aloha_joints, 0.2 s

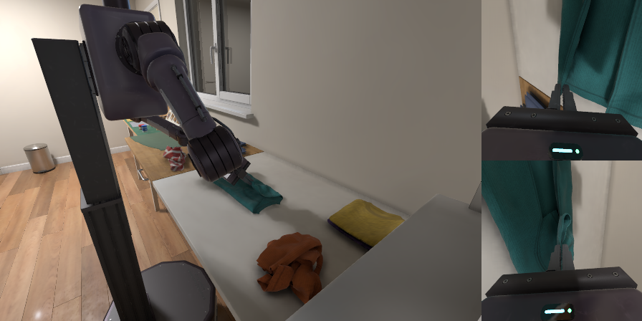R joints 9 50 -74 114 37 -53 -42, 409 -158 869, 69 0 -73, 73 -1 69, 3. L joints 8 39 -61 101 22 -49 -41, 474 144 841, 68 0 -73, -73 1 -68, 5. Torso joints 854. Base. Camera -75 -808 1305, 52 76 -39, 83 -56 -1
[0.147, 0.689, -1.069, 1.760, 0.392, -0.858, -0.708, 0.04, 0.160, 0.867, -1.289, 1.984, 0.652, -0.923, -0.726, 0.03, 0.854, 0.000, 0.000, 0.000]

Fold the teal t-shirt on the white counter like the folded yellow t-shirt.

[0.148, 0.680, -1.104, 1.733, 0.454, -0.823, -0.732, 0.05, 0.147, 0.832, -1.331, 1.923, 0.735, -0.873, -0.760, 0.04, 0.854, 0.000, 0.000, 0.000]
